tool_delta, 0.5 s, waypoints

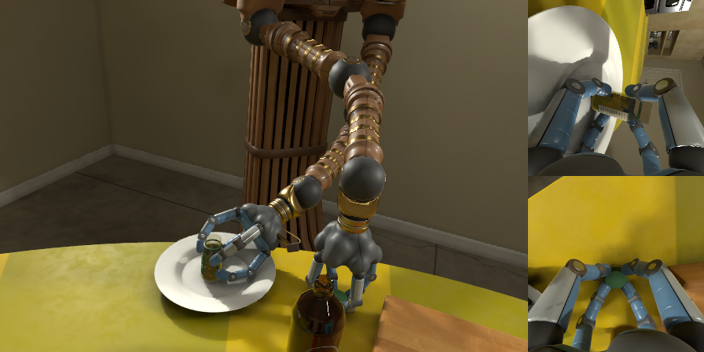R 199 596 639, 0 100 1, 23 1 -97, 34, tips 0 -26 179, 27 -1 178, 1 27 178, -27 -1 178. L -74 565 693, -74 34 -58, 25 -67 -70, 51, tips 0 36 177, 31 7 176, -5 -35 176, -37 -2 178. Camera 614, 3 45 89, 100 -7 0

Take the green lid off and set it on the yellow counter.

R500500496500500500507t500496500i503500500m500504500r497500500 L498504500500500499506t500504500i504500500m500496500r497500500
